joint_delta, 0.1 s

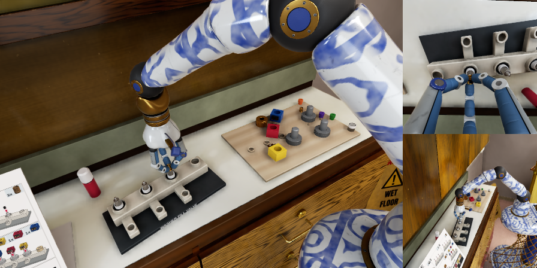R joints -7 40 1 82 -1 58 -29, 594 67 93, 0 0 -100, 80 60 0, 8, tips 0 -12 146, 11 6 147, -11 6 146. Torso joints 587. Base. Camera 198 358 562, 53 -58 -62, -78 -61 -9

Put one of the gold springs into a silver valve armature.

R500500500500500499500492t500506498i491496496m509496496 B500500500
